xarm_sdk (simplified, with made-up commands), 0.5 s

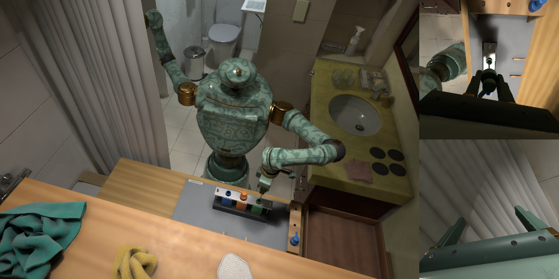R 108 -548 674, 87 -48 14, -40 -85 -35, 110. L 456 228 267, 0 1 -100, 98 -18 0, 32. Base. Camera 1043 144 1213, -62 -17 -76, -28 96 2
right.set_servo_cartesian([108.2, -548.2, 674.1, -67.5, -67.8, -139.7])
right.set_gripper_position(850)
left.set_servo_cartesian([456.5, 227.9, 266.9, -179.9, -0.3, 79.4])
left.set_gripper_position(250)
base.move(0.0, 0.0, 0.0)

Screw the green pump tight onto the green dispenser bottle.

right.set_servo_cartesian([108.1, -548.1, 674.1, -67.5, -67.8, -139.7])
left.set_servo_cartesian([458.1, 226.9, 225.1, -180.0, 0.1, 88.5])
left.set_gripper_position(209)
